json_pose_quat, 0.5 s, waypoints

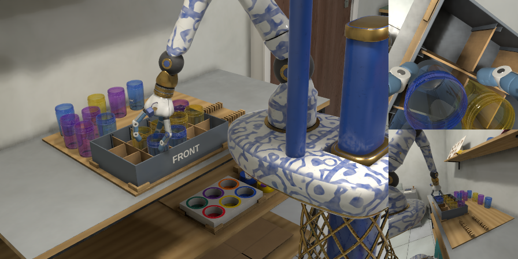R 387 273 122, 16 29 -94, 99 -3 16, 76, tips 0 -50 147, 32 18 145, -43 27 147. Base. Camera -712 1104 803, 66 -61 -43, -70 -72 -5
{"arm": {"position": [0.387, 0.273, 0.122], "rotation": [0.046, -0.700, -0.694, -0.160], "gripper": 0.076, "thumb": [0.000, -0.050, 0.147], "index": [0.032, 0.018, 0.145], "middle": [-0.043, 0.027, 0.147]}, "base": [0.000, 0.000, 0.000]}

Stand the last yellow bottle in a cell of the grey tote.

{"arm": {"position": [0.397, 0.266, 0.159], "rotation": [0.040, -0.720, -0.672, -0.167], "gripper": 0.082, "thumb": [0.000, -0.049, 0.147], "index": [0.042, 0.024, 0.147], "middle": [-0.043, 0.025, 0.147]}}
